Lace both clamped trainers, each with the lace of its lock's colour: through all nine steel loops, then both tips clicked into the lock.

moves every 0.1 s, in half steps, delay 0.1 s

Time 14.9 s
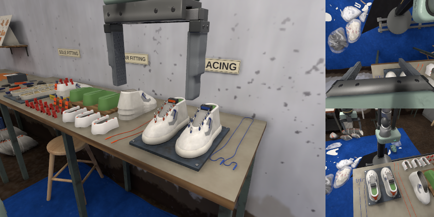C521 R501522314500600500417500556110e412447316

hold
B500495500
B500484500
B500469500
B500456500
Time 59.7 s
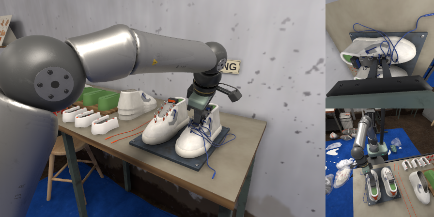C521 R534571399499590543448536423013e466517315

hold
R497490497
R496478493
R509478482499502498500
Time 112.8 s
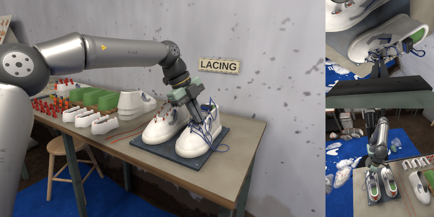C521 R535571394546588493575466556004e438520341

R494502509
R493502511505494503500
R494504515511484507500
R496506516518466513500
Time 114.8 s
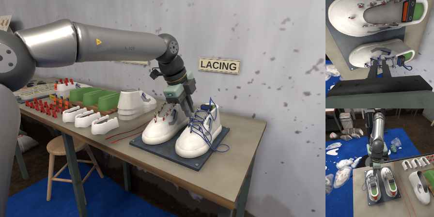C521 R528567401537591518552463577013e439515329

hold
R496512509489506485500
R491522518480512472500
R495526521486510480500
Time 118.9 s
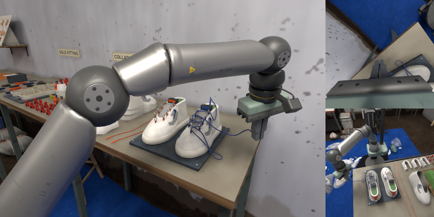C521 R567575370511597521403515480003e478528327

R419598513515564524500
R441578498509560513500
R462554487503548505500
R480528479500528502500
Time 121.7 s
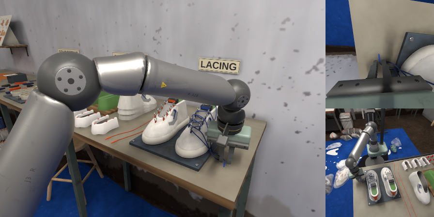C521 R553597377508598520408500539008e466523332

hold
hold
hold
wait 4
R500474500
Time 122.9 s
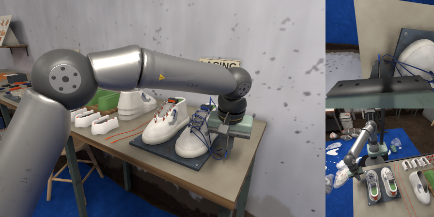C521 R554587379511596524408501539004e464521329

R492430574537500476500
R462440555526514488500
R431450531513520499500
R418470532501490496500
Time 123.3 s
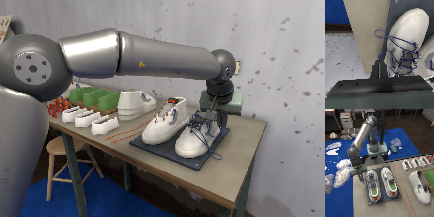C521 R551572393526585545410505543004e456516323

R425488539491454486500
R451498533489428477500e493498496
R474496521490416475500
R490496514488412474500
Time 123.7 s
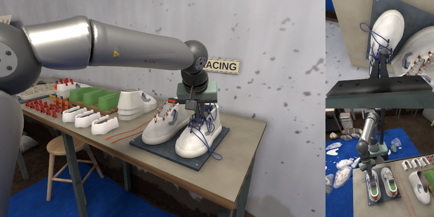C521 R535567400522584549403516516004e448513319

R495498511490412473500
R493498511493408478500
R492498508496408485500
R492498508498408489500
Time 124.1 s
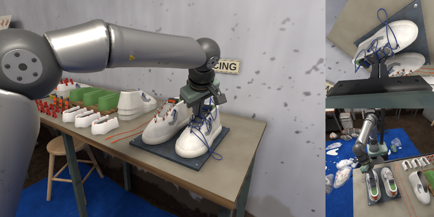C521 R533566403503586551419532451004e456516322

R494500507500414492500
R499508506501446496500
R503512505500480498500
R503508503
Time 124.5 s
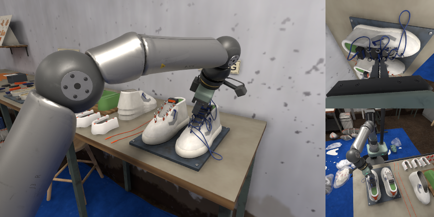C521 R532567404480587545462535415004e469523327

hold
R500500500500500500500
hold
hold
R502500499
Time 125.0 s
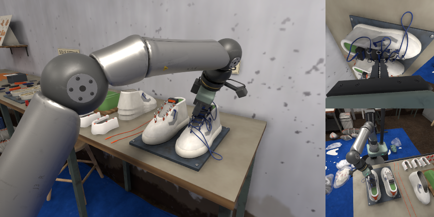C521 R532568404479587545464536414004e470524328

R505502497
R507502498
R509502498500502500500
R513502499499510496500
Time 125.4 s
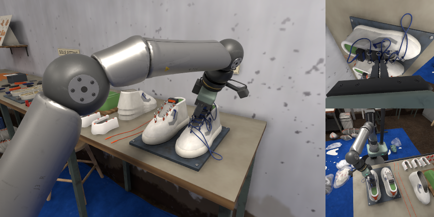C521 R534568404479587545463536414004e470524328

R513504499496520491500
R510504500495526488500
R510502500495528486500
R506502501494520490500
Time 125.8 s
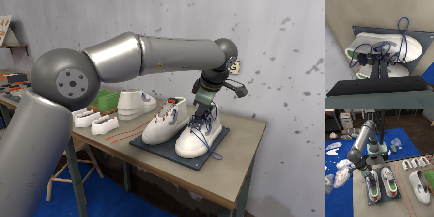C521 R536569404492589545453536420004e467522327

R504500499495510495510
R504502499499504498509
hold
hold
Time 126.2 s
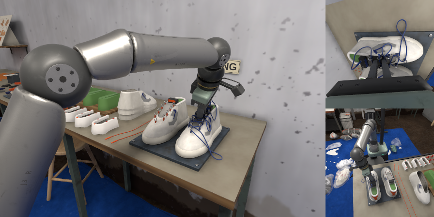C521 R537569404499590543448536423013e463520327

R500498500
R497488497
R496480493
R508480483497502497500
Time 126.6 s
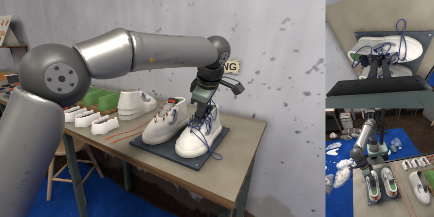C521 R537567403499590543448536423013e463520327

R524486477495502495500
R523494483497502495500
R514500491
R507502496
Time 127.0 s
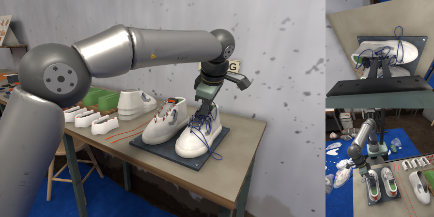C521 R540565400502591541448536423013e464520326

hold
R500500500
hold
R502502500
R509506498499502498500
R517512496496502493500
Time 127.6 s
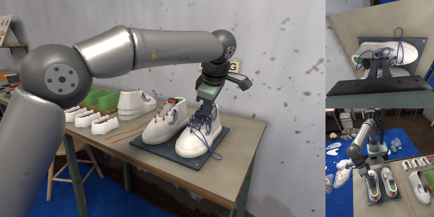C521 R541565399502591541448536423013e464520326

R514520501
R508528508499502498500e501506515
R504522507e499504512
R501512504
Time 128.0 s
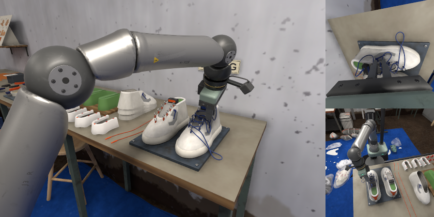C521 R544570400506592539448536423013e464521328

R502504500
hold
R500500500500500500488
hold
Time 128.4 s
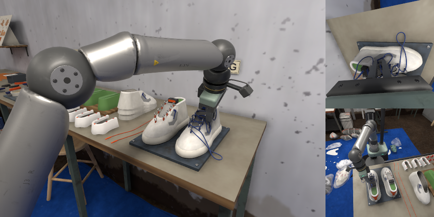C521 R544571400506592539448536423013e464521329

hold
hold
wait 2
R512498493
R527496482
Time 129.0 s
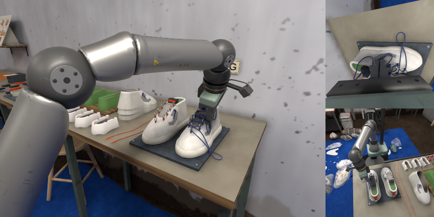C521 R544571400506592539448536423003e464521328

R552484463496502493500
R572470448491506486500
R590456433493512478500
R605446425496514472500
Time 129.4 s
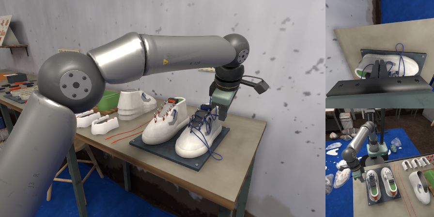C521 R555567393512593536448536422003e469523328

R617440417499514469500
R626442413501514469500
R625440409504514468500
R624444413506514466500
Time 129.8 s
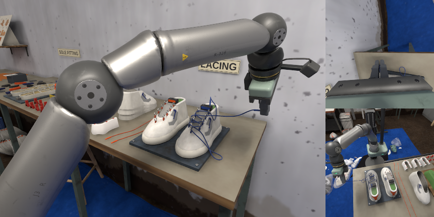C521 R580555375535588532449547427003e478527324

R618448413507516463500
R605456423507516463500e521508482
R578462441502518466500e503500495
R551478461500520475500
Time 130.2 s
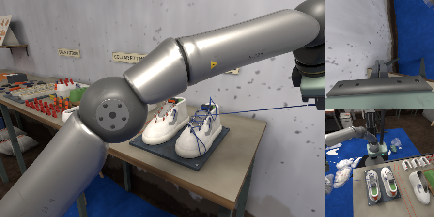C521 R603544359558575532456562435003e487532319

R508494492507526498500
R472512522518532521500
R436530552520534538500
R412542567518532545500
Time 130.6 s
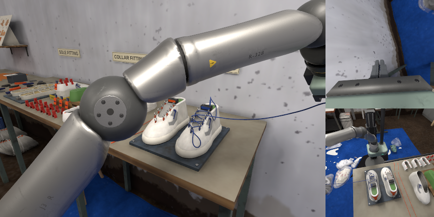C521 R607543356565572525446566448003e486531321

R396554580516532551500
R390560580513534555500
R397568578513534555500
R407572570516532551500
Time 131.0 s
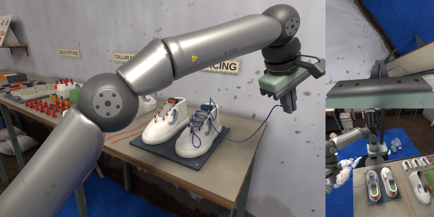C521 R586554372541589521415545473003e482532329

R425584556514526545500e484504525
R438594545510522535500
R450606537507518529500
R458606527508518527500
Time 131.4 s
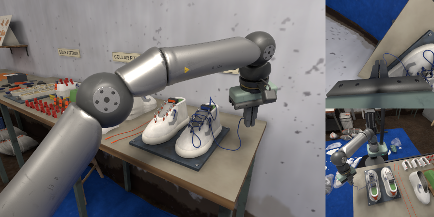C521 R568572385515596524401516496003e478532335

R463588501501522521500
R464562469492528515500
R449540432486534509500
R437532404482536506500
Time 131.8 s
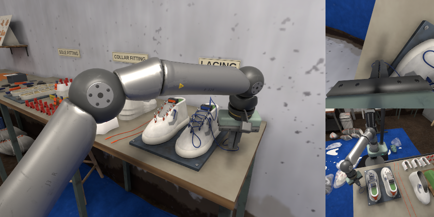C521 R559591385504597523401500514003e474530336

R446516417487524501500e440458475
R470512445494510501500e465478483
R487508468e488490491
R498502481498500501510e499496496
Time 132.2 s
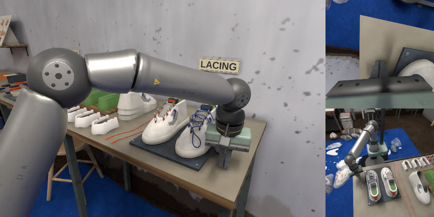C521 R549596368505599514405500532003e462522331

hold
R500500500500500500500
hold
R500498500
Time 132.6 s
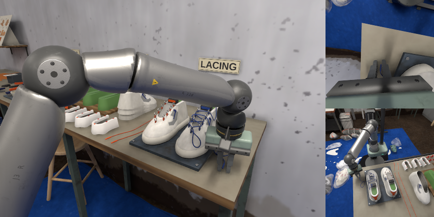C521 R548597366504599513405500532013e462521331

R500484500
R503470505
R511472531507500498500
R519480556514500495500
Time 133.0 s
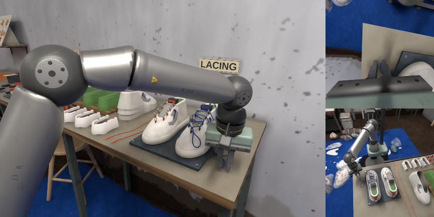C521 R549593366505599513405500532013e461521330

R515490541511500497500
hold
R500500502
hold
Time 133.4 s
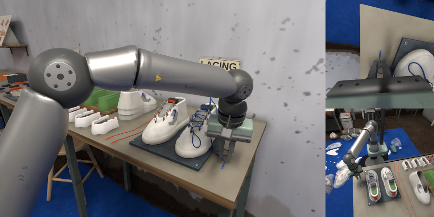C521 R551591374507598520405500532013e463522331

hold
hold
hold
hold
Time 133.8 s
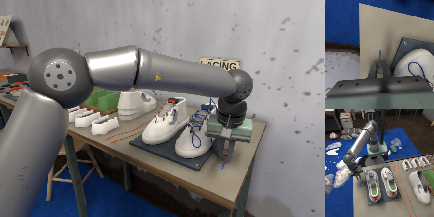C521 R551591374507598520405500532013e463522331

hold
hold
hold
hold
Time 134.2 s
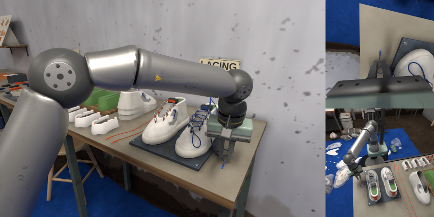C521 R551591374507598520405500532013e463522331

hold
R501512502500516500500
R502524507500530500500
R502528507500522500500
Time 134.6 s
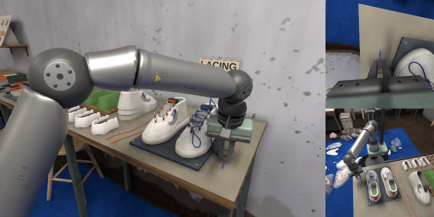C521 R551592374508598520407500537013e463522332

R502524500
R500516498
R500508500
hold
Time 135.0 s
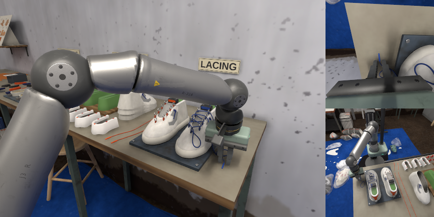C521 R552597375509598519411500546013e463523333

R500502500
R500500500500500500487
hold
hold
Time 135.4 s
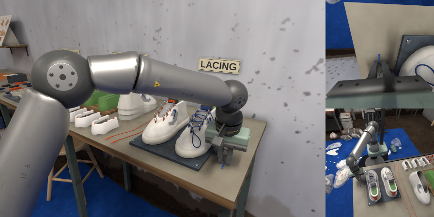C521 R552597375509598519411500546004e463523333

hold
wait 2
R500474500
R501444504502506499500
R504424519513536497500
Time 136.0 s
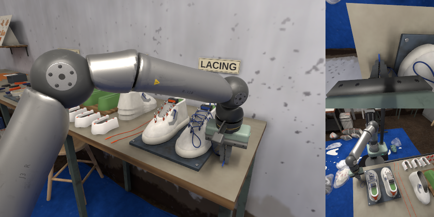C521 R552593375510598519411500546004e462523333

R507418539527570498500
R508420562533586498500e463490509
R508426578536588496500e459498525
R500440576534590496500
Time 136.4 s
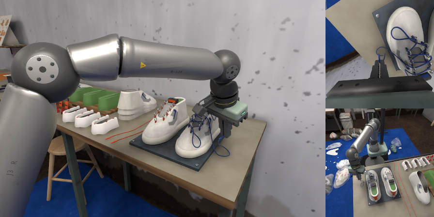C521 R553576386525592529446488583004e457520332

R491450555532592497500
R481460537526594504500
R474468521520594511500
R470478515515594514500
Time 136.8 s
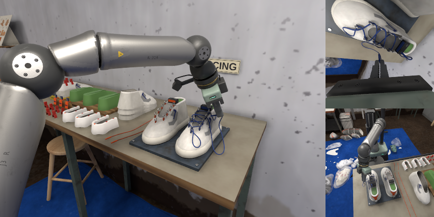C521 R550565397544587524512468594004e446521339

R467484519514594512500e479544571
R465498526505584505500e483556576
R463510532498568501500
R480518524496540499500
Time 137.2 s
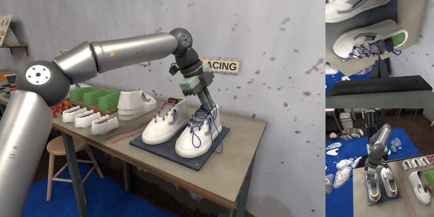C521 R543563402546589500568465565004e441530354

R497520512498514500500
R503512503
hold
hold
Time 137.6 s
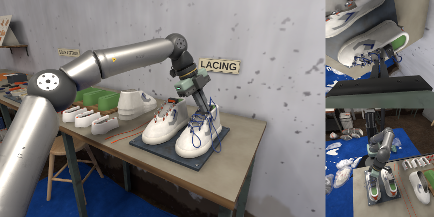C521 R541566404546588493575466556004e441535360

hold
hold
hold
R498502501
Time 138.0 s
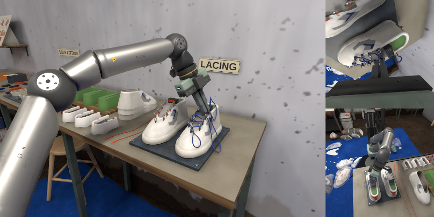C521 R541566404546588493575466557004e441535360

R497502505
R494500507
R494502507
R493502511505494503500
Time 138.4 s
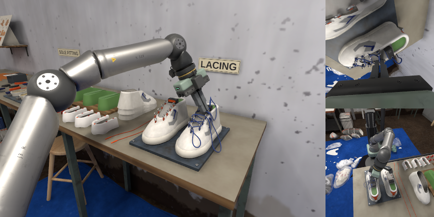C521 R540566405546589493575466557004e441535360

R494504515511484507500
R496504516518466513500
R496504517520452517500
R497502512517458514500
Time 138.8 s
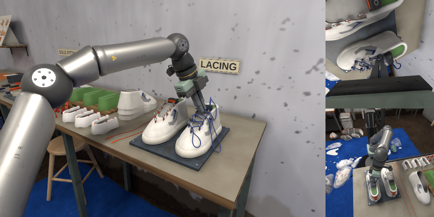C521 R539567408539591509566465567004e441532356

R496502507512470509510
R497500503505484505509
hold
hold
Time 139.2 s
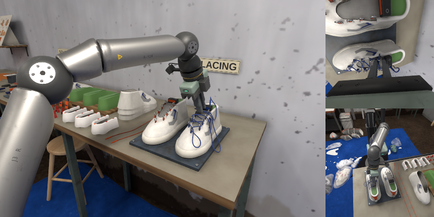C521 R539567410530593523554464576013e445527349

hold
R499490496
R496478493
R486476499494500490500
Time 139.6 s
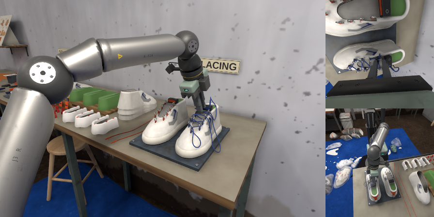C521 R538566409530593522555464576013e445527349

R477482509489500485500
R478492513492500490500
R490500508
R495502503
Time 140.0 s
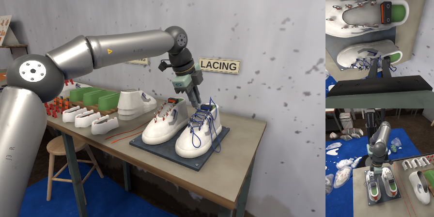C521 R535563411537591518552464578013e440526349

R498502501
hold
hold
R498508510491506487500e474516522
R494518517485510476500
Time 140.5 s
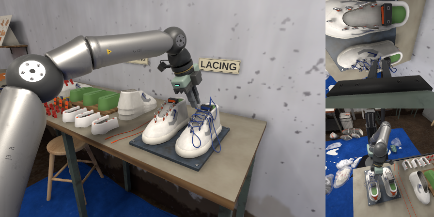C521 R534563411538591517552464577013e440526350

R495528521490508483500
R506528510496504493500
R507522506
R501512504
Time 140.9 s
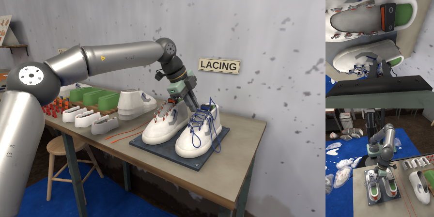C521 R534569414548587508552464577013e434531356

hold
hold
R500500502500500500488
hold
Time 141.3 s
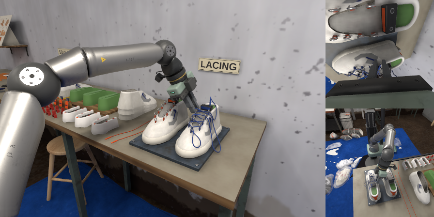C521 R534570415548587508552464577013e434531356

hold
hold
hold
hold
hold
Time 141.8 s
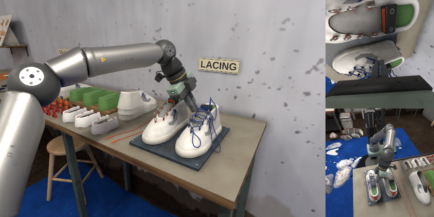C521 R534570415548587508552464577003e434531356

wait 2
R487500509
R471498516500494500500
R453490509498466501500
R444482493496436501500
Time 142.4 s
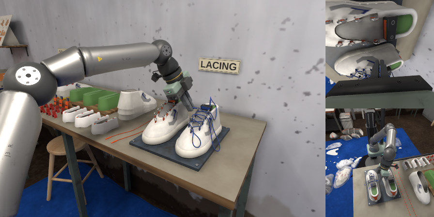C521 R530569417548587510548464580003e432531356

R459484474487414495500
R484490463479404487500
R504494458478402482500
R515494456478400480500
